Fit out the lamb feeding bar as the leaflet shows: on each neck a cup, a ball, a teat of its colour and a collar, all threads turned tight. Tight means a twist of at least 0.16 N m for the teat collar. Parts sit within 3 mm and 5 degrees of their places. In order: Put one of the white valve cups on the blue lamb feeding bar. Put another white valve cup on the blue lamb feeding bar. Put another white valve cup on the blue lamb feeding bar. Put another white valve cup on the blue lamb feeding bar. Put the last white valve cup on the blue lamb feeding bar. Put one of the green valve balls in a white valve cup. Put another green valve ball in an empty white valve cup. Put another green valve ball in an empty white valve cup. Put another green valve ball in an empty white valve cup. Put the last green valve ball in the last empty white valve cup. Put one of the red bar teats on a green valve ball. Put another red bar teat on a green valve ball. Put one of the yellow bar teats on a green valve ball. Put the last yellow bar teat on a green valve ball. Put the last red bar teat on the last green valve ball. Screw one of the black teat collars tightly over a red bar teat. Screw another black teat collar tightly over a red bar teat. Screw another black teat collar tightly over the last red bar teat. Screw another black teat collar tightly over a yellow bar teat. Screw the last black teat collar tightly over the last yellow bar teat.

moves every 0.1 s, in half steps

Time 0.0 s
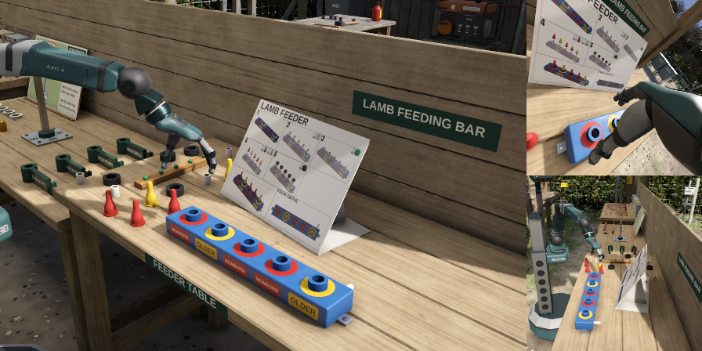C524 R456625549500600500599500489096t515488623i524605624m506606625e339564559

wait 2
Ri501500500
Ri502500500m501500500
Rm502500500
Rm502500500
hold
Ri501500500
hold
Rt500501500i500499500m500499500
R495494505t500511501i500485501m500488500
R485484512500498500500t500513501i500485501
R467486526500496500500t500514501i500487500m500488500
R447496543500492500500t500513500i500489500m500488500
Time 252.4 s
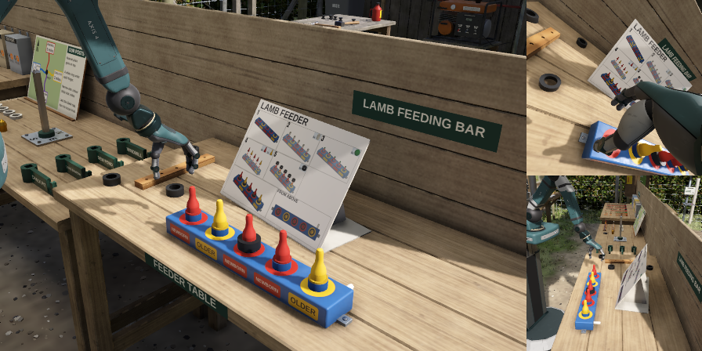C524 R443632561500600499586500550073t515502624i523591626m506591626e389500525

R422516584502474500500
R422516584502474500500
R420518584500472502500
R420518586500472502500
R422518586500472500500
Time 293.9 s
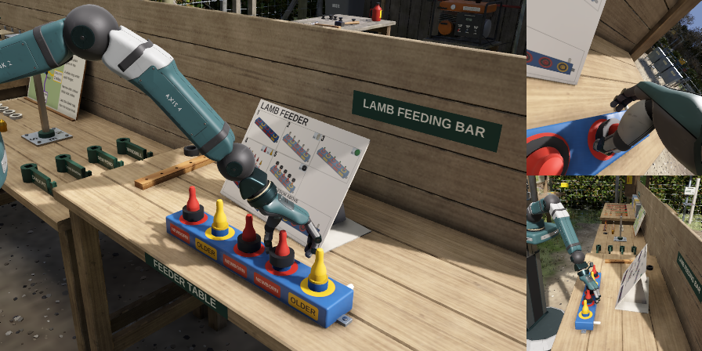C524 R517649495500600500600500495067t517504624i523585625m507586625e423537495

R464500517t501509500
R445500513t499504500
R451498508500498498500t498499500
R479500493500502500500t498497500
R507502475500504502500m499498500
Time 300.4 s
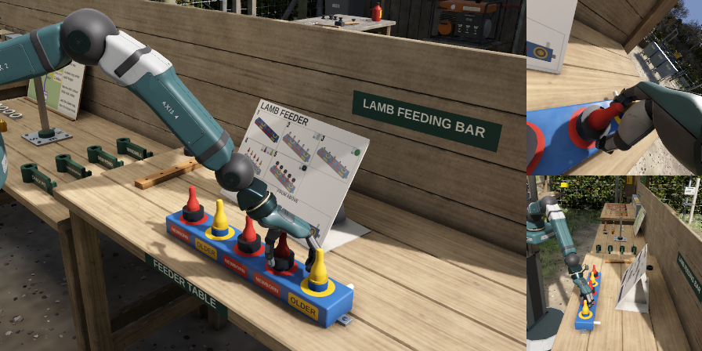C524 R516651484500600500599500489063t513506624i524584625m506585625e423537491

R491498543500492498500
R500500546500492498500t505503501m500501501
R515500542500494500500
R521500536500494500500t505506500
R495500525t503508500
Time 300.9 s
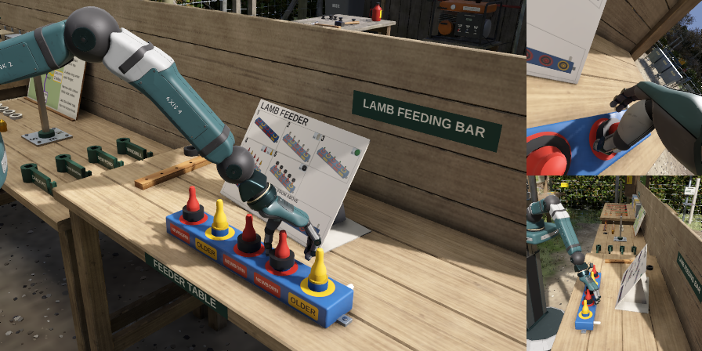C524 R517651495500600500600500495067t516504624i524585625m506586626e424538495

R464498517t501508500
R447498513t499503500
R451500508500500500500t498499500
R479502493t498498500
R505502475500504502500m500497499
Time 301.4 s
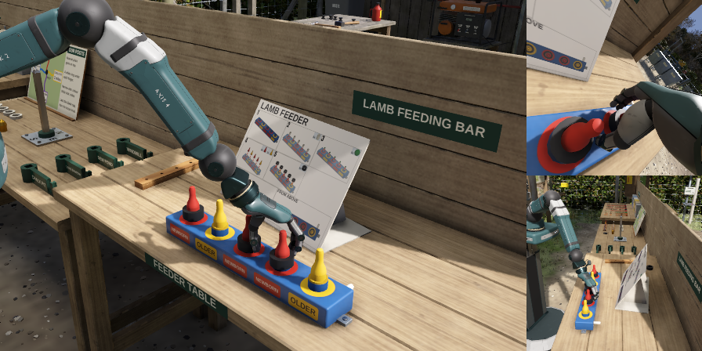C524 R508650497501600500600499496063t516509624i524585625m507590626e421531496

R511502460500508502500m500495499
R503502455500508500500m499494499
R494500452500508500500
R488500455500508500500m499494500
R479500460500508502500m500495500
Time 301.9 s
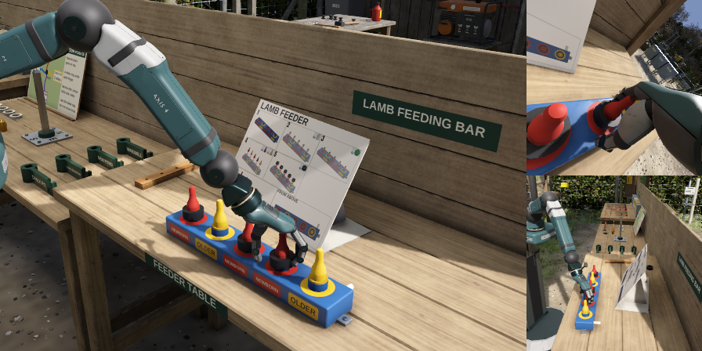C524 R508651487501600500599499490063t515509624i525590625m506584625e421532492

R476500467i499495501m500499500
R502500480500502500500i499493501m500502500
R535500490i499492501
R556502499
R555502507500498500500i500501500m500501500
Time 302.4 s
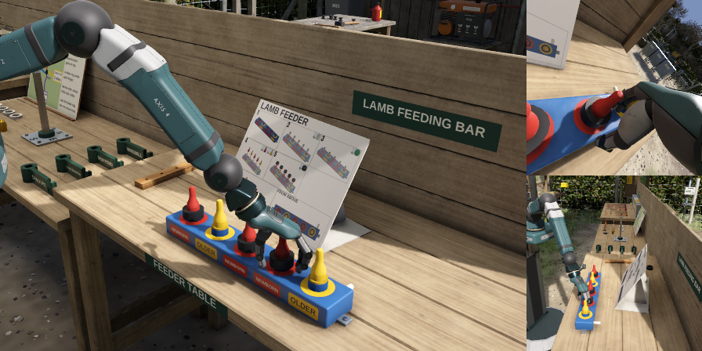C524 R513651483500600500599500487060t515509624i523583626m506585625e422535490

R525500521500496500500
R494498533500494500500
R491498541500494498500
R502500546500492498500t504502500
R515500542500492500500t505504501
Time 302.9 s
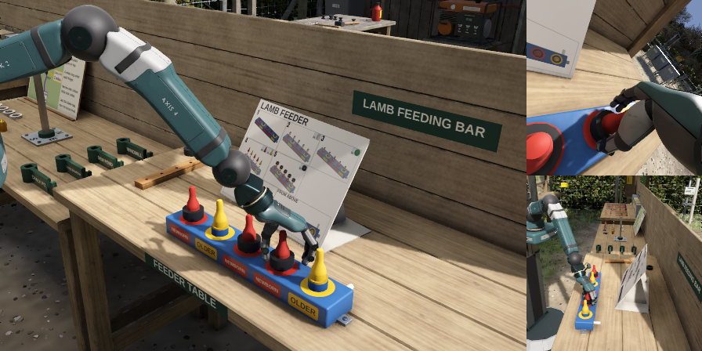C524 R515651490501600500600499492066t512504624i524585626m506585625e423536494

R521500536500494500500t505506501
R495500525t504508501
R466500516t501508500
R467498508t499504500
R486498504500500500500t498499500
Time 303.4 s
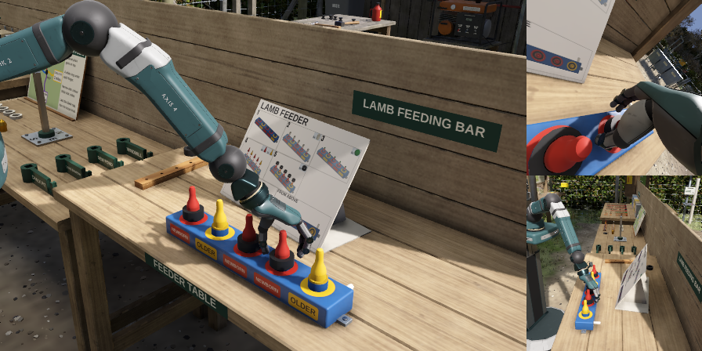C524 R512651497501600500600499496059t517511625i524585626m506585625e422534496

hold
hold
R478500505
R460500505t499499500
R479500493
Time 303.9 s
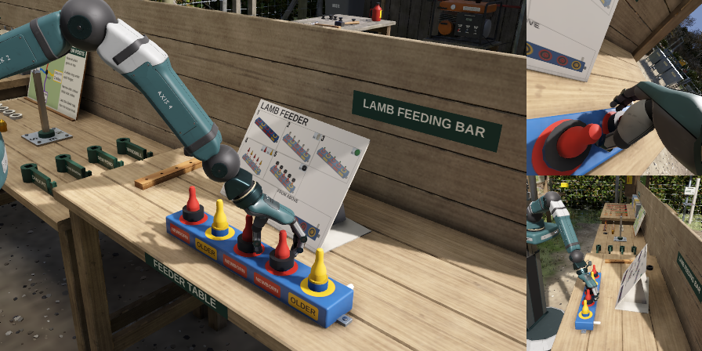C524 R508651497501600500600499496062t516509625i524585626m507587625e421532497

R505502475500504500500m500498500
R511502460500506502500m499495500
R504500453500508502500m499495500
R496500452500508500500m499494500
R488502455500508500500m499494500
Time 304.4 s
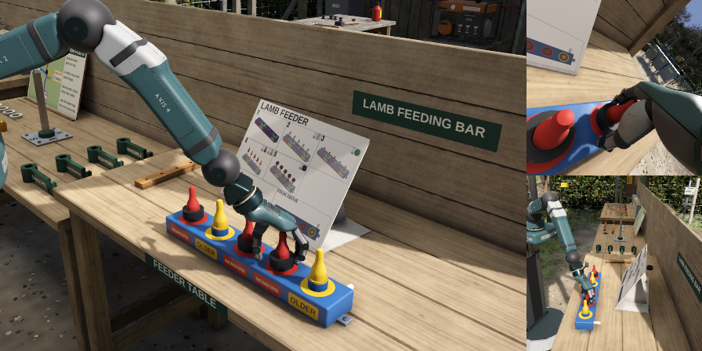C524 R509651489501600500600499491064t515508625i524588626m507587625e421532493

R477500461500508500500
R476500467500506500500i499495500m500499500
R502500480i499493500m500502500
R533502490i500492500
R554502499
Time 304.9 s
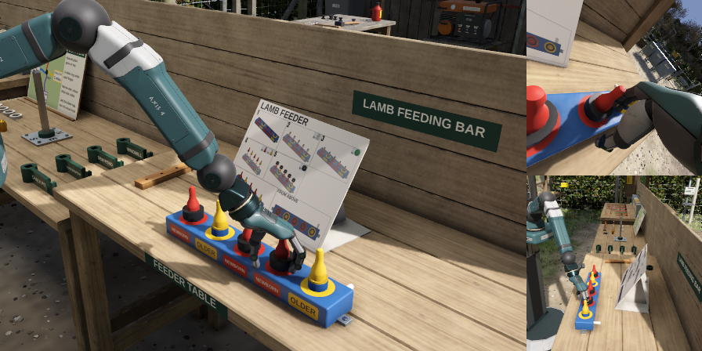C524 R509651483501600500599499487061t515508625i523584625m506585625e421533490

R555500507500498500500i501500500
R527500521500496500500i500502500
R496500533500494500500
R489498542500492498500
R495498541500494498500t505503500
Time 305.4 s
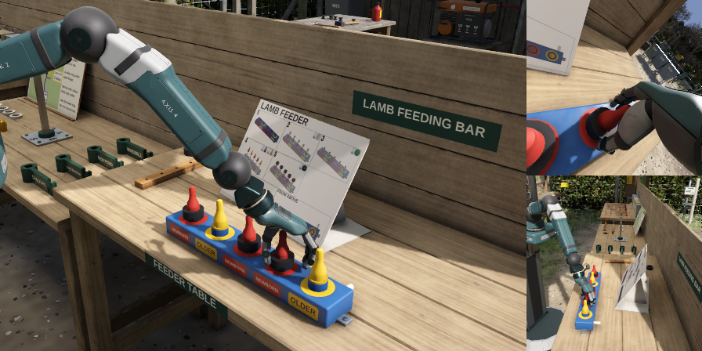C524 R514651488500600500600500492065t511505624i524585625m506585625e423537493

R491500521t506504500
R482500498500502500500t505505500
R483498490t503504500
R491498495t500501500
Rt498499500
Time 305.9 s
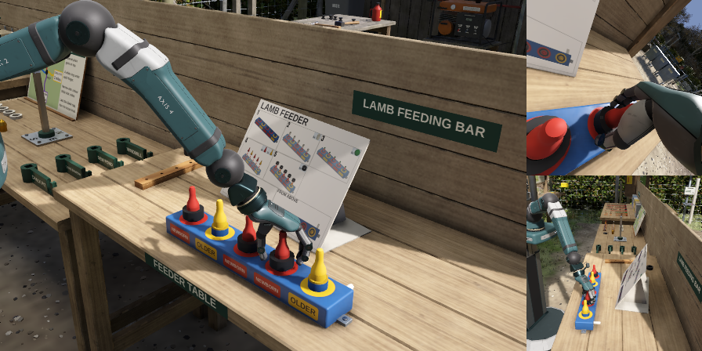C524 R512651490501600500600499492060t517509624i524585625m506585625e422534493

hold
Rt499505500i500495500m500495500
hold
Ri500495500m500495500
Rt500504500i500495500m500495500
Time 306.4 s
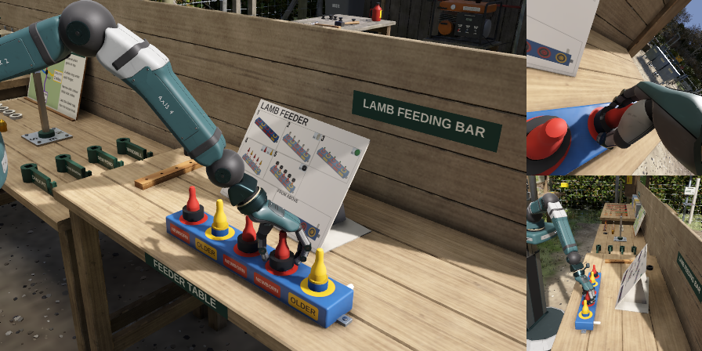C524 R512651490501600500600499492052t516513624i524580625m506580625e422534493

Rt500504500i500495500m500495500
Rt499500500i500499500m500499500
Rt500505499i500498499m500498499
Rt500510499i499496500m500496499
Rt501513498i499494499m500494498
hold
Rt501513498i499492499m500492498
Rm500492499
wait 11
Rt500507499i500497499m500497499
Rt500496500i501504500m499504500
Rt499495500i502504500m500505500
Rt496496500i505502500m503504500
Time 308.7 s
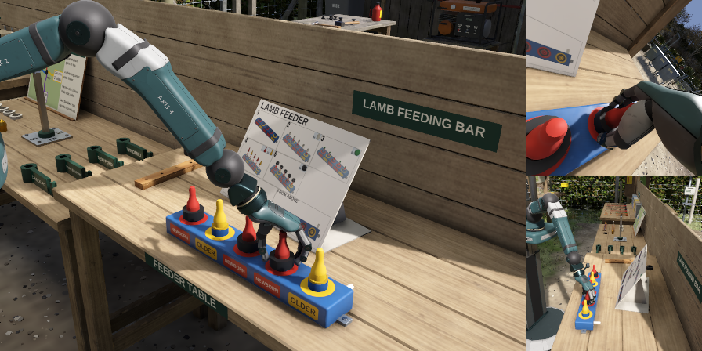C524 R512651490501600500600499492054t515512624i525582625m506582625e422534493

Rt492499500i508499500m507503500
Rt490501500i509497500m509502500
Rt493503500i506496500m507500500
Rt498508500i501494500m503496500
Rt503514499i497491499m500491499
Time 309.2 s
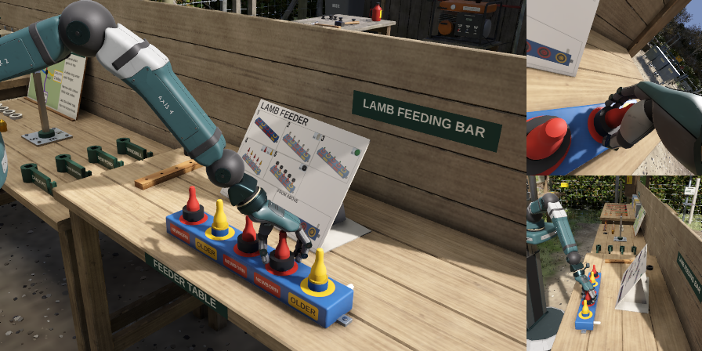C524 R512651490501600500600499492047t505516624i534576625m515582625e422534493

Rt505518498i495490499m498489499
Rt508514499m498491499
Rt509514499i495494500m497492499
Rt510514498i494495499m495492498
R500500500t511514497i492495499m493491498
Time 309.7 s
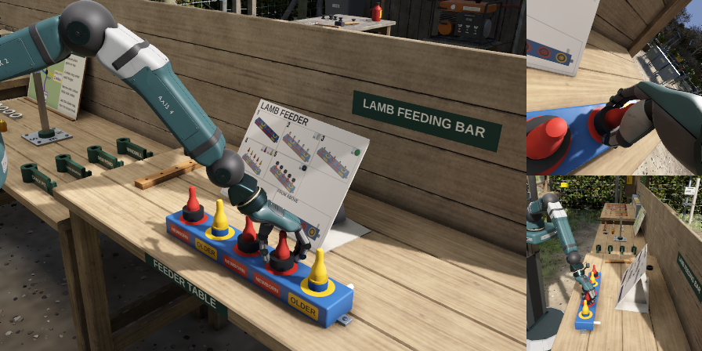C524 R512651490501600500600499492045t508517624i530575625m512579625e422534493

Rt512515497i491495499m492491498
Rt513516497i491495499m492490498
Rt513517497i491495499m493489498
Rt513517497i492494499m494489498
Rt512518497i494493499m496489498
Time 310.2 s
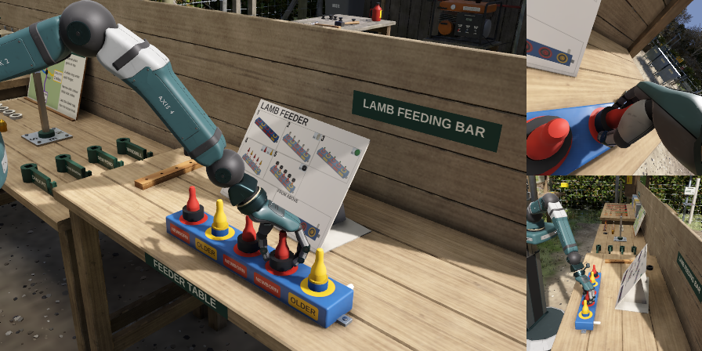C524 R512651490501600500600499493046t516516624i517579625m500576625e422534493

Rt510501500i496502500m496498500
Rt510498500i498505500m496502500
Rt508497500i499505500m497503500
Rt498496500i505503500m503505500
Rt488496500i512500500m511506500
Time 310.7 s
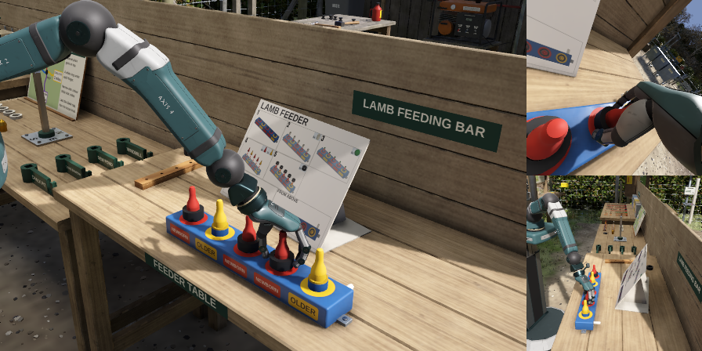C524 R512651490501600500600499492053t524513624i517584625m497579625e422534493

Rt482499500i517496500m517506500
Rt482501500i516495500m516504500
Rt490505500i508493500m510499500
Rt498512499i501491499m503493499
Rt504517498i496489499m499489499
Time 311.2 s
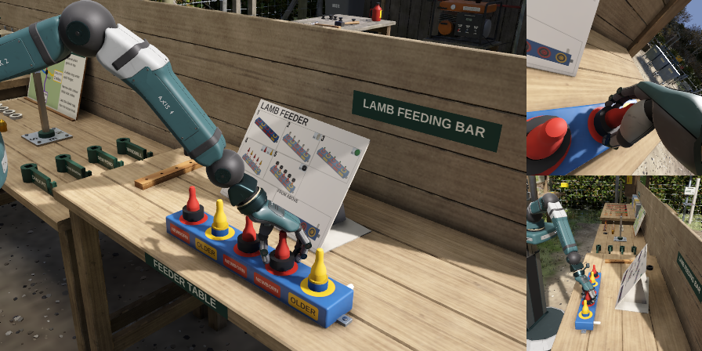C524 R511651490501600500600499492045t505517624i533574625m515580625e422534493

Rt508515498i496492499m498490498
Ri495494500
Rt509514498i495495499m496492498
Rt510514498i493495499m494492499
Rt512515498i492496499m492491499
Rt513515497i491496499m492490498
Rt513516497i490496499m492489498
